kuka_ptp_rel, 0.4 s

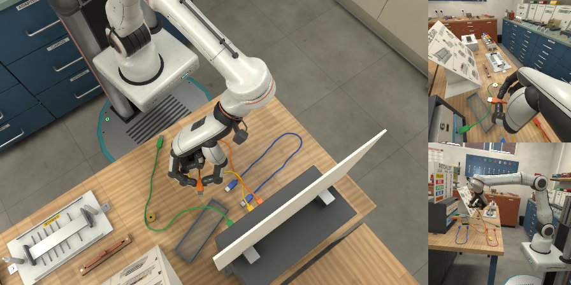R joints 2 15 87 -74 105 122, 615 -206 141, 41 -32 -85, -76 -64 -12, 0, tips 25 51 154, 28 81 157, 9 64 89, -15 62 79, -32 60 72. Torso joints 372. Base. Camera 838 -335 955, -31 26 -91, 71 70 -4

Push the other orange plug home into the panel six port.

PTP_REL {A1 0.40, A2 -2.37, A3 1.56, A4 1.51, A5 -12.07, A6 -7.64}
GRIP(0.0)
SET_thumb({thumb_x 0.0, thumb_y 2.1, thumb_z -0.9})
SET_index({index_x 0.0, index_y -2.0, index_z -0.9})
